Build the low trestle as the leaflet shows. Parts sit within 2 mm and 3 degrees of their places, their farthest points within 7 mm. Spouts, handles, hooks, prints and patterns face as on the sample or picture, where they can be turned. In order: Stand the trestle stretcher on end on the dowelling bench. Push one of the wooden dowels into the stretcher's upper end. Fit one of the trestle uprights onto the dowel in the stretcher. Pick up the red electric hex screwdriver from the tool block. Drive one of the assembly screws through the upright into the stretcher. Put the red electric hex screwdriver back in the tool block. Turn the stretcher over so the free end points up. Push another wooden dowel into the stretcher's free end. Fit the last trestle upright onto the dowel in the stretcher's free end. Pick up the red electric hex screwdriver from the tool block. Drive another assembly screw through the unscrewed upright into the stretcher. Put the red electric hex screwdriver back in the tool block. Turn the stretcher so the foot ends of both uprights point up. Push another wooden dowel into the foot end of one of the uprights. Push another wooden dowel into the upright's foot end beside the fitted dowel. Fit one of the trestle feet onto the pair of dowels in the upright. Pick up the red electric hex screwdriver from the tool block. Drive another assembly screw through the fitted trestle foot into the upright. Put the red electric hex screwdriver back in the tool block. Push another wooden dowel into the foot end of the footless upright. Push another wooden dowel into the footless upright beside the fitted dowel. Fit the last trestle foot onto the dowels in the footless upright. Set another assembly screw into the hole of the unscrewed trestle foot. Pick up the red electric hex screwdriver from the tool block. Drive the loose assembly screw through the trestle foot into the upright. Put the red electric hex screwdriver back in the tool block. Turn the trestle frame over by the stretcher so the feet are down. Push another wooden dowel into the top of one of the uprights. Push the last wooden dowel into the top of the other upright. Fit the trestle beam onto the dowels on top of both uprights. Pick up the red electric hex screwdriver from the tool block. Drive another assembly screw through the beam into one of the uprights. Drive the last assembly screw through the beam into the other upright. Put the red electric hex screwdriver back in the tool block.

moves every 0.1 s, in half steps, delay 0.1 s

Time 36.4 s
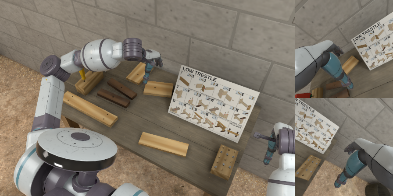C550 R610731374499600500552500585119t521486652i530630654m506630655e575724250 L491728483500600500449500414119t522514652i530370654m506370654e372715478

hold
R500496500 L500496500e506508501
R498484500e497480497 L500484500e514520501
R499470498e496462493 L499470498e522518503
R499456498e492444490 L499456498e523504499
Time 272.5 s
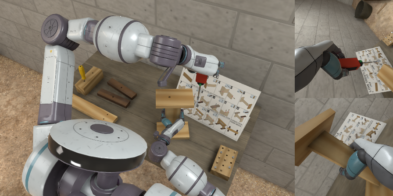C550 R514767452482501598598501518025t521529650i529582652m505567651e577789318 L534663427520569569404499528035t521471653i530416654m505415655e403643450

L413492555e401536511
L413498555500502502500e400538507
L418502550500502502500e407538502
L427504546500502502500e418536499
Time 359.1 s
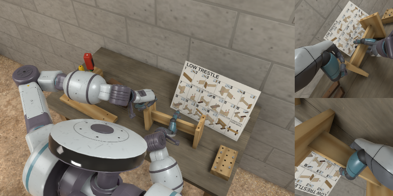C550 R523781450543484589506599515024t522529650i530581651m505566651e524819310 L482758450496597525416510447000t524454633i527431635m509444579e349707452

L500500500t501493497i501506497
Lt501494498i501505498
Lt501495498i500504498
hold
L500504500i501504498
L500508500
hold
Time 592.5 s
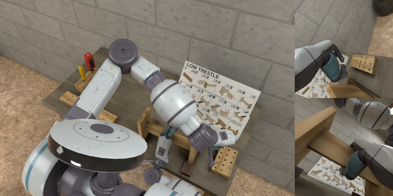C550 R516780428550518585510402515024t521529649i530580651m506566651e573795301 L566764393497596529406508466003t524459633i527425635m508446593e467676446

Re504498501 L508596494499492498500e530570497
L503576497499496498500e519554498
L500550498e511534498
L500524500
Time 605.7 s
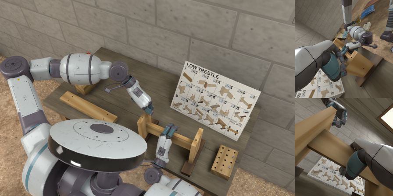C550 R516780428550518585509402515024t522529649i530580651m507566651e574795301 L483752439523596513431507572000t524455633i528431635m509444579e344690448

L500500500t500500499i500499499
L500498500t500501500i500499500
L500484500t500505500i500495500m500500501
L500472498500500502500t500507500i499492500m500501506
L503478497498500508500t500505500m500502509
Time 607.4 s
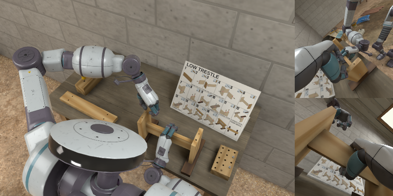C550 R516780428550518585510402515024t522529649i530582652m507565650e574795301 L486750436500600500429500570007t524462632i527422635m509445593e359684455

L500520500t500500501
L500524500t501500502
L500526500
L500528500t501500503
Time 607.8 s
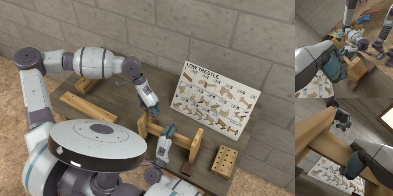C550 R516780428550518585509402515024t522529649i530582652m507565650e574795301 L486752436500600500429500570007t524461631i527422635m509445593e359685455

L500530500
L500534498t501501505e501510502
Rt503543485i499483496m500493498 L500538498e501510502
Re498504500 L502538499
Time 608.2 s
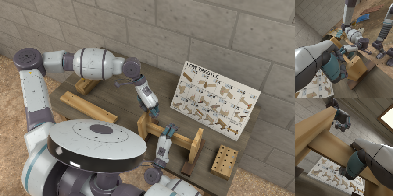C550 R516780428550518585509402515024t522529649i530582652m507566650e574793301 L485753436500600501429499570006t524460629i527422635m509445593e360684455

Lt501503508e501516502
hold
Lt502504509
L500538498t501504510
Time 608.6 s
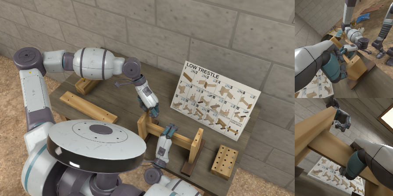C550 R516780428550518585509402515024t522529649i529581652m507566651e574795300 L485753436499600501429499570006t524460630i527422635m509445593e360684455

Lt501504510
L500536498t501505510
L502520499
L502500499t501505506i500501501
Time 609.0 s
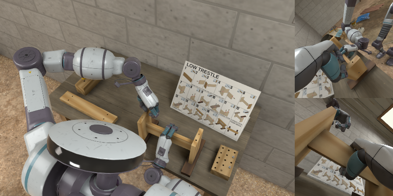C550 R516780428550518585509402515024t522529649i529581652m507566651e573795300 L485752436499600501429498570005t524459632i527422635m509445593e360684455

L505474495t501500501i500503500
L514452491499498498500t500498498i500502500m500500499e502480499
L543450473501492496500t500494496i500504499m500500497e530464505
L573466452503486495500t500499498i500501500m500501500e553462513
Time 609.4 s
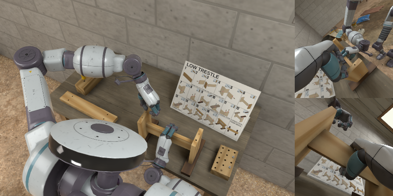C550 R516780428550518585509402515024t522529649i529581652m507566651e573795300 L488745434500600501428500569004t525460634i527424635m509445592e363680456

L588478443503486495500m500500501e566462516
L590478443504486493500m500500502e575454512
L587478445504484493500e579446507
L586480442504484493500i500499500e582446503
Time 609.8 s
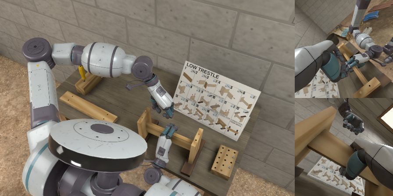C550 R516780428550518585509402515024t522529649i529581652m507566651e573795301 L509739421503600504420500560003t525459633i527425635m509446593e379670458

L588480443504484493500e587444498
L590480443504484493500e591436491
L590482443504484493500e595430482
L588486443506484493500e599426472
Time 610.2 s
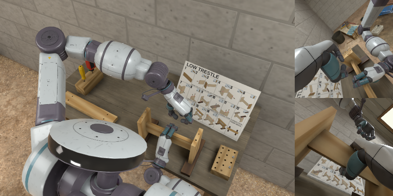C550 R516780428550518585509402515024t522529649i529581652m507566651e573795301 L526735411506600507414502551004t525459633i527424635m509446593e400656456

L588498441506484493500
L588512443506482491500e606464476
L585530446506482491500e608482479
L580548451506482491500
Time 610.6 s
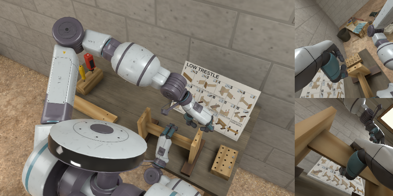C550 R516780428550518585509402515024t522529649i529581652m507566651e573795301 L545736399509599512408503539004t525459633i527424635m509446593e423646451

L570566455506482493500
L559578459506482493500
L551586467506482493500
L548592472508484494500e587584505
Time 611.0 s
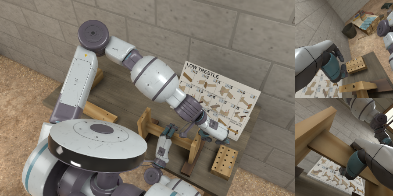C550 R516780428550518585509402515024t522529649i529581652m507566651e573795301 L560751389510598517404505527004t525459633i527424635m509446593e446655449

L545596474508484494500e587590498
L542594471508484494500e581594495
L535592475505486495500e572590491
L527588482505490495500e555580493
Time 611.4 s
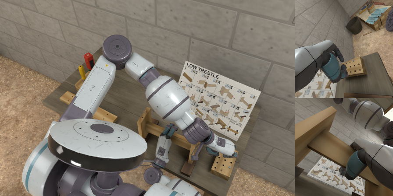C550 R516780428550518585509402515024t522529649i529581652m507566651e573795301 L570773383510597523401507514004t525459633i527424635m509446593e463673447

L517570490
L505550497
L500524502
hold
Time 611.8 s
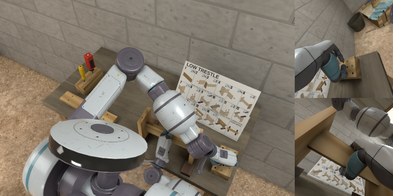C550 R516780428550518585509402515024t522529649i529581652m507566651e573795301 L572784382511596525401508512004t525459633i527424635m509446593e468684447

L500500500
hold
hold
hold
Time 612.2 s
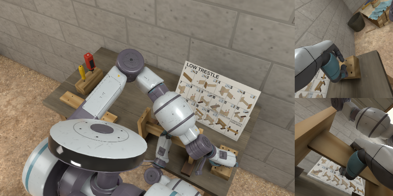C550 R516780428550518585509402515024t522529649i529581652m507566651e573795301 L572785382511596525401509512004t525459633i527424635m509446593e468684447

hold
L499516494
L501530488e511524498
L500536490e511526498
L501532496e509524498
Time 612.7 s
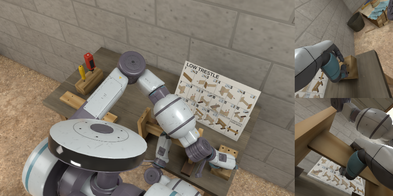C550 R516780428550518585509402515024t522529649i529582652m507566651e573795301 L572791380511596525401508512004t525459633i527424635m509446593e470688447

L500528498e506522499
L500518500
L500508500
Lt500500501
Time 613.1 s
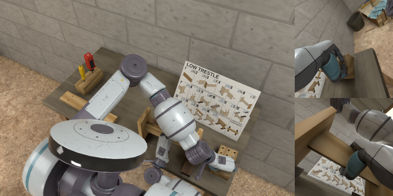C550 R516780428550518585509402515024t522529649i529581652m507566651e573795301 L572793380511596525401509512003t524459632i527424635m509446593e470691447

hold
Lt500498500i500502500m500500499
Lt500496499i500504499m500501496
Lt501495499i501505499
Li501504499m500500496
L498500500t500499500i500501500m500500496
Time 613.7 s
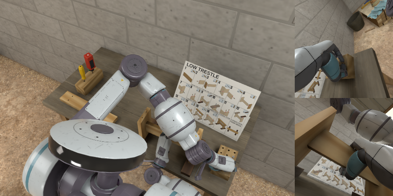C550 R516780428550518585509402515024t522529649i529581652m507566651e573795301 L572794380511596525401509512000t525455631i528429634m509446589e470691447

L498498500t500499500i500501500m500500496
Lt500498500i500502500m500500496
Lt500499500i500501500m500500496
Lm500500497
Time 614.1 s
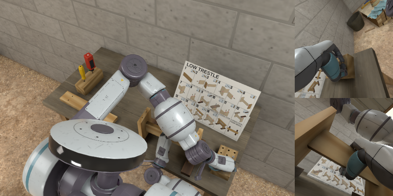C550 R516780428550518585509402515024t522529649i529581652m507566651e573795301 L572793380511596525401508512000t524454632i527429634m509446584e470691447

Lt500499500i500501500m500499498
Lm500499500
Lm500499501
L500498500
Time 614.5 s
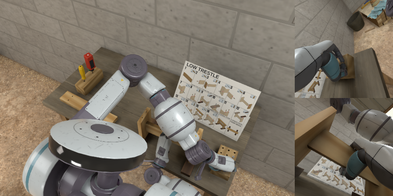C550 R516780428550518585509402515024t522529649i529581652m507566651e573795301 L572793380511596525401509512000t524454632i527429634m509445582e470691447

L500488500i500501500m500500502
L500476500t500499500
L500472500
L500476500m500500501e496476499
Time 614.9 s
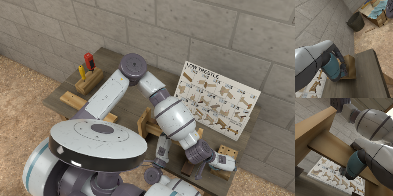C550 R516780428550518585509402515024t522529649i529581652m507566651e573795301 L572790380512596525401509512000t524454632i527429635m509445584e470688447

L500486500e501482496
hold
hold
hold
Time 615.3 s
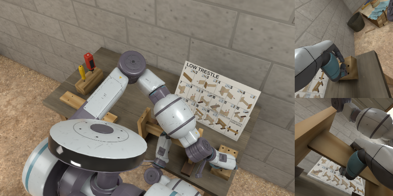C550 R516780428550518585510402515024t522529649i529581652m507566651e573795300 L572787380511596525401509512000t524454632i527429635m509445585e470686446

Rt502543485i500483496 L498480501500498500500
L495458503500494500500
L486438509500484500500e486452499
L473428516500472500500e482448500
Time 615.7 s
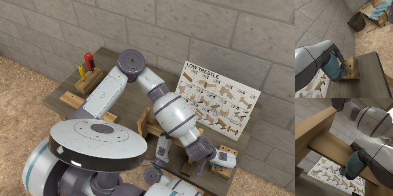C550 R516780428550518585510402515024t521529649i529581651m507566651e573796301 L571781381511596525401509509000t524454632i527429635m509445585e468680446

L469424519500466500500e482444496
L466424521500464502500e483442494
L466424521500462502500e483442492
L466422521501462502500t500498499i500502499e484442490
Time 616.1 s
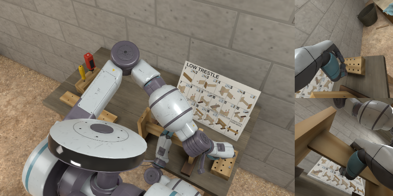C550 R516780428550518585510402515024t521529649i529581651m507566651e573795300 L564765385504596526402509484000t524454632i527429635m509445585e463669446

L464424520501462502500m500500499e484444488
L464426522502462500500t500497499i500503499m500500498e482444488
L459436525502462500500m500500497e480450491
L452448530501462502500e477458494
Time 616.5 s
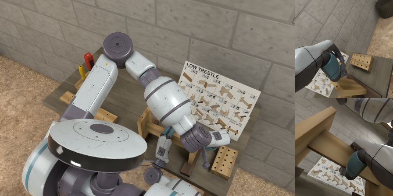C550 R516780428550518585510402515024t521529649i529581651m507566651e573795301 L556748390497596527410509457000t524454632i527430635m509445583e459657444

L444466536500462502500e474470498
L435482540501462502500m500500499e470478505
L432494541501464502500e469488509
L437500538501468502500e471492509
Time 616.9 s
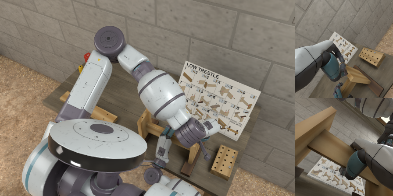C550 R516780428550518585510402515024t521529649i529581651m507566651e573795300 L542742397490596524425509434000t524454632i527430635m509445581e451653445

L457516527501478502500e486502507
L478526513501488502500e501508504
L495522505
Lt500499500i500501500m500500501
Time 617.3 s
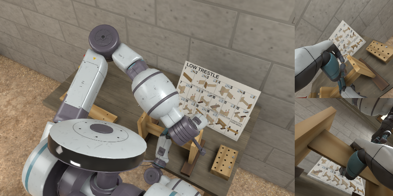C550 R516780428550518585510402515024t521529649i529581651m507566651e573795300 L534745402486596523435508425000t524454632i527430635m509445581e450654447

Lm500500502
L498500500m500500503
hold
hold
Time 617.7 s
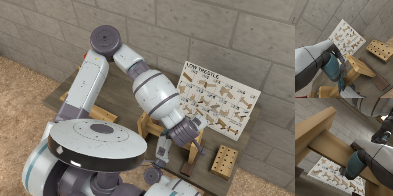C550 R516780428550518585510402515024t521529649i529581651m507566651e573795301 L534745402485596523435508424000t524454633i527429635m509445584e450654446

Lt501496498i501504498
Lt501495498m500500498
Li501504498m500500497
Lm500500496
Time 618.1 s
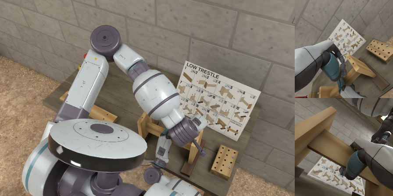C550 R516780428550518585510402515024t521529649i529581651m507566651e573795301 L534745402485596523435508424000t524453633i528430635m509445582e450654446

Lm500499497
hold
Lm500499499
hold
L502502499
L510506492499500496500
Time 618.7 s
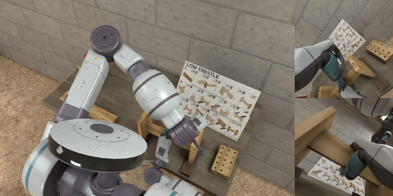C550 R516780428550518585510402515024t521529649i529581651m507566651e573795301 L534746402485596523435508424000t524453633i528430635m509444579e450654446

L517512488498500493500
L515516487498500493500
L513520491
L507518496
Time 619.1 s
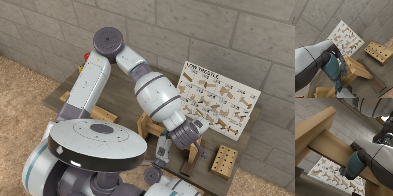C550 R516780428550518585510402515024t521529649i529581651m507566651e573795301 L537748399489597522436510424000t524453633i528430635m509444579e454657446

L502514500500500498500
hold
hold
L500500500
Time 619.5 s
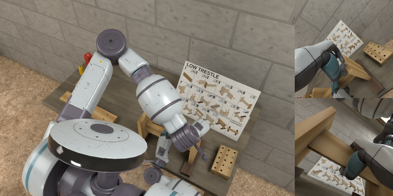C550 R516780428550518585510402515024t521529649i529581651m507566651e573795300 L538751399490597522436511424000t524453633i528430635m509444579e454659447

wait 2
Rt504543485i500484496 L500504500
L500506500
hold
Lt501495498i500504498
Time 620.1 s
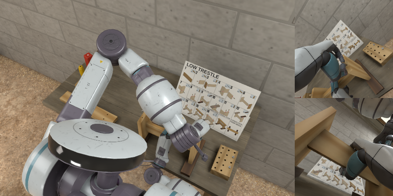C550 R516780428550518585510402515024t521529649i530580651m507566651e573795301 L538751399490597522436511424000t524453633i528430635m509444579e455659447

L500502502t501494497i500505498
Lt501493497i501506498
Lt501492496i501507497
Lt502491496i502508496
Lt502489495i502509495
L500504500
L500506500i501509496e502498499
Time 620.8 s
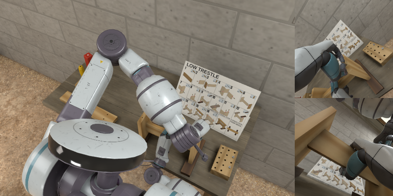C550 R516780428550518585510402515024t522529649i530580651m507566651e573795301 L538752399490597522436511424000t524453632i528431634m509444579e455659447

Le500494498
L500504502
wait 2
L500506502
hold
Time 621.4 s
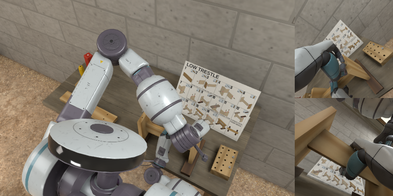C550 R516780428550518585510402515024t522529649i530580651m507566651e573795301 L538752399490597522436511424000t524453632i527431634m509444579e455659446

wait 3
L500502502t501495498i501505498
L500500502t500501500i500501500
Li500499500
L498500500
Lt500501500i500499500
L500498500i500499500
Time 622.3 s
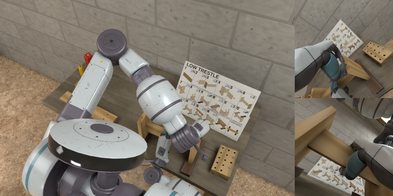C550 R516780428550518585510402515024t522529649i530580651m507566651e573795301 L538752399490597522436511424000t524455633i527429635m509444579e455659446

Ri500486497m500492497 L500484500t500505500i499495500m500500501
L502470500498500500500t500506500i499493500m500501506
L503476503492500498500i499495500m500502509
L506492508487500495500m500502509
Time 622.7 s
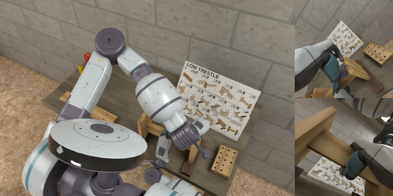C550 R516780428550518585510402515024t522529649i530580651m506566651e573795301 L539748399491598520436509424006t524460633i526422635m509445585e452657447

L505500512485500492500m500500507
L506500510485500492500
L506500508487500493500m500500503
L506500508487500495500
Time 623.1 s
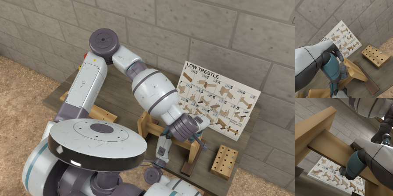C550 R516780428550518585510402515024t522529649i530580651m506566651e573795300 L540748401496599510436505423007t524461633i526422635m509446592e445662452

L508500510485498494500m500500501e472516516
L506502508485498492500
L503508505
L502516500497502497500
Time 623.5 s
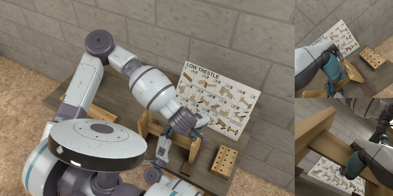C550 R516780428550518585510402515024t522529649i530580651m506566651e573795300 L542749402500600500437500423007t524461633i526422635m509446593e440666455

L502520499
L500520500500500500500t500500501
L500522502
L500526502
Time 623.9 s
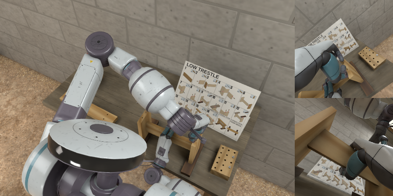C550 R516780428550518585510402515024t522529649i530580651m506566651e573795300 L542751402500600500436500423006t524461632i526422635m509446593e441668456

L500528502t501501502
L501530502t501501503e508512502
L501532502t501502504e510512500
L501536504t501502505e510512500
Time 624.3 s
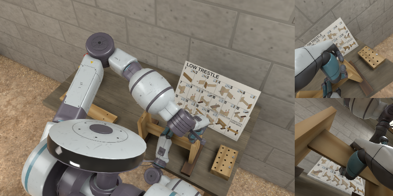C550 R516780428550518585509402515024t522529649i530580651m506566651e574795300 L541753401500600499436500423005t523460630i526422635m509446593e441669456

L501538504
Lt502504508
Lt502504509
Lt502505509
L502536507t503506510
Lt503507510
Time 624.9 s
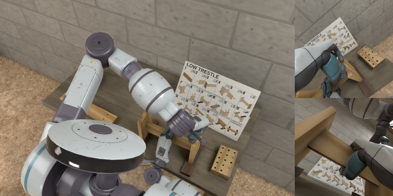C550 R516780428550518585509402515024t522529649i530580651m506566651e574795300 L541753401500600499436499423004t523459629i526422635m509446593e441669456

R500502502t502533490i500489498m500494497
Rt501512498i500496499m500498499 Lt503507510
Rt500499500i500501500m500501500 Lt503508510
hold
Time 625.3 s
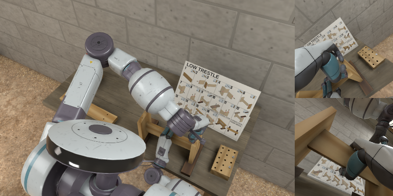C550 R516780428550518585509402515028t522525650i530582651m506567651e574795300 L541753401500600499436499423005t524459631i526422635m509446593e441669456

R501504502m500501500 Lt503509510
Rt500503500i500499500m500501500
Rt500501499i500502500m500503500
Rt500496501i500509502m500511502 Lt503510509
Rt500491503i500517503m500521503
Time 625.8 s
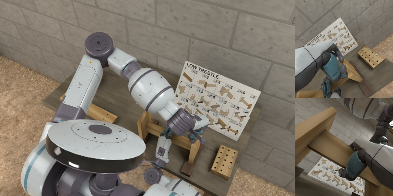C550 R515780428550518585509402516036t522523650i530587652m506572651e574795300 L541752402501600499436499423005t524459632i526422635m509446593e440669456

Rt500485503i500523502m500525502
Rt500487502i500525500m500524501 Lt503511509
R505502503502500500500t500489501i500514501m500519501
Rt500491501i500507501m500514501
